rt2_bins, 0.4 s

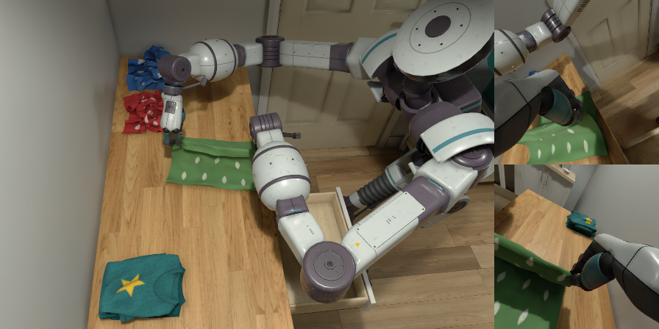R 799 -218 960, 0 0 -100, 37 93 0, 0, tips 21 46 154, 31 63 155, 5 63 154. L 512 -138 963, 0 0 -100, 11 99 0, 0, tips 21 -46 154, 31 -63 155, 7 -63 155. Base. Camera 801 720 2019, -17 -59 -79, -98 20 5

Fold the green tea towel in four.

0 119 95 105 128 128 128 255 128 128 128 128 128 128 128 128 128 120 94 105 128 128 128 255 128 128 128 128 128 128 128 128 128 128 128 128
